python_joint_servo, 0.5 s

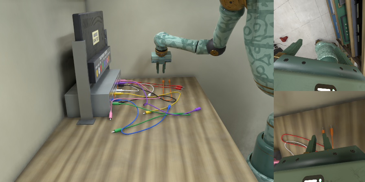R joints -28 21 81 89 53 -112 102, -82 -710 854, -28 -25 -93, -65 76 -1, 23. L joints 29 -13 12 98 55 -164 58, 461 242 885, 0 0 -100, 0 -100 0, 110. Torso joints 372. Base. Camera 1176 181 1230, -72 -62 -31, -64 77 -5
right.servo_j([-0.483, 0.362, 1.422, 1.550, 0.923, -1.957, 1.778])
right.gripper.move(0.023)
left.servo_j([0.502, -0.223, 0.216, 1.716, 0.965, -2.857, 1.018])
left.gripper.move(0.110)
torso.move(0.372)
base.move(0.000, 0.000, 0.000)

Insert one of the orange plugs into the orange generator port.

right.servo_j([-0.472, 0.356, 1.408, 1.485, 0.869, -1.892, 1.792])
